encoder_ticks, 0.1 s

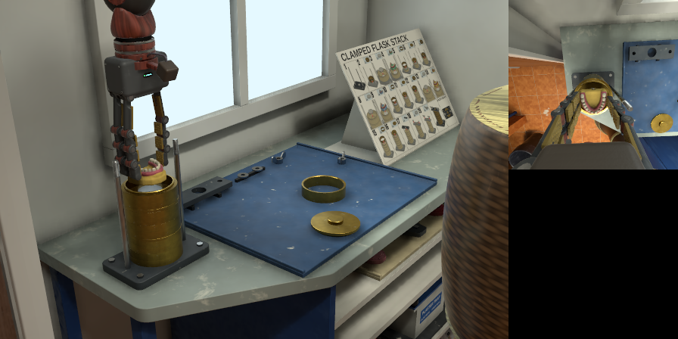R joints -28 36 29 73 0 41 23, 621 307 197, 1 0 -100, 8 -100 0, 55. Torso joints 444. Base. Camera -200 819 568, 68 -63 -38, -69 -73 -3
1735,2458,2383,2881,2045,2511,2311,55,444,0,0,2048

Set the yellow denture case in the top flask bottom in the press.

1735,2470,2386,2875,2044,2502,2317,46,444,0,0,2048
